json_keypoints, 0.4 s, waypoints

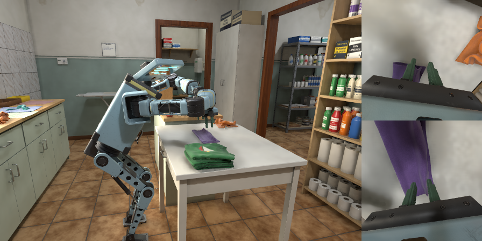R 538 -182 913, 8 0 -100, 100 0 8, 27. L 554 46 915, 9 0 -100, 100 0 9, 30. Base. Camera 28 -1446 1291, 23 94 -25, 97 -24 1
{"right": {"points": [528.3, -181.1, 1032.2, 515.1, -181.4, 910.7, 561.6, -181.6, 914.6]}, "left": {"points": [543.2, 46.5, 1034.0, 579.3, 45.9, 916.8, 529.2, 46.0, 912.2]}, "base": [0.0, 0.0, 0.000]}

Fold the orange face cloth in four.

{"right": {"points": [533.0, -152.3, 1053.8, 520.8, -157.7, 932.3, 566.2, -146.5, 936.3]}, "left": {"points": [592.3, 72.3, 1058.9, 628.3, 81.8, 942.4, 586.6, 60.0, 937.3]}, "base": [0.0, -0.1, 0.000]}
